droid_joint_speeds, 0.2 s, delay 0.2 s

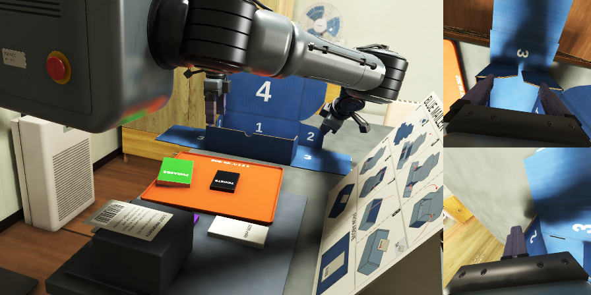R joints 74 42 -85 59 -39 8 13, 737 -302 994, 55 39 -73, -82 8 -57, 0. L joints 96 4 -109 63 -72 14 70, 580 15 1018, 2 -7 -100, 99 16 1, 94. Torso joints 496. Base. Camera -491 -507 1403, 84 39 -38, 44 -89 7

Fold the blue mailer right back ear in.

[0.15, -0.03, -0.06, 0.42, -0.48, -0.24, 0.30, 1.00, 0.00, 0.00, 0.00, 0.00, 0.00, 0.00, 0.00, 0.00, -0.001, 0.000, 0.000, 0.00]
